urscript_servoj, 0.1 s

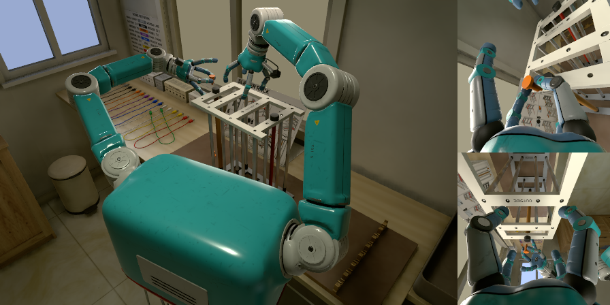R joints 146 24 -108 55 -21 78 116, 429 92 509, 12 36 -92, -47 84 27, 100, tips 0 -57 123, 57 0 123, 0 57 123, -56 0 123. L joints 107 86 -99 87 2 59 -172, 513 267 455, 23 -93 -28, -97 -23 -5, 9, tips 0 9 123, 76 0 122, 0 -13 123, -84 0 118. Torso joints 443. Base. Camera -402 -321 946, 69 40 -61, 48 -88 -3
servoj([2.5490, 0.4133, -1.8912, 0.9639, -0.3624, 1.3547, 2.0291]) # right
rq_move(53) # right
set_thumb([0.000, -0.057, 0.123]) # right
set_index([0.057, 0.000, 0.123]) # right
set_middle([0.000, 0.057, 0.123]) # right
set_ring([-0.056, 0.000, 0.123]) # right
servoj([1.8660, 1.5064, -1.7209, 1.5101, 0.0369, 1.0314, -3.0000]) # left
rq_move(237) # left
set_thumb([0.000, 0.009, 0.123]) # left
set_index([0.076, 0.000, 0.122]) # left
set_middle([0.000, -0.013, 0.123]) # left
set_ring([-0.084, 0.000, 0.118]) # left
set_torso([0.443])
set_base([0.000, 0.000, 0.0000])

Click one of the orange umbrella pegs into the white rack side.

servoj([2.5494, 0.4140, -1.8910, 0.9664, -0.3622, 1.3538, 2.0295]) # right
set_middle([0.000, 0.056, 0.123]) # right
set_ring([-0.057, 0.000, 0.123]) # right
servoj([1.7454, 1.3489, -1.5729, 1.3264, 0.0003, 1.1218, -3.0127]) # left
rq_move(255) # left
set_thumb([0.000, 0.000, 0.118]) # left
set_middle([0.000, 0.001, 0.116]) # left
set_base([0.000, 0.000, 0.0003])
